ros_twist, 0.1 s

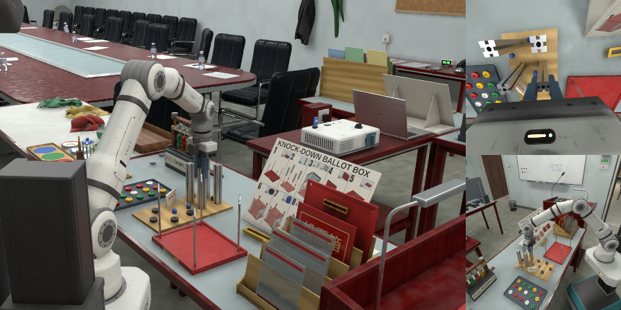R 623 -220 143, 0 0 -100, -75 -66 0, 22. Base. Camera -964 -350 755, 95 2 -32, 2 -100 2

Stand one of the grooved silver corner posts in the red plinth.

twist: {linear: {x: 0.001, y: 0.000, z: 0.018}, angular: {x: 0.00, y: 0.00, z: 0.00}}
gripper: {position: 0.000}
cmd_vel: {linear: {x: 0.000, y: 0.000}, angular: {z: 0.00}}
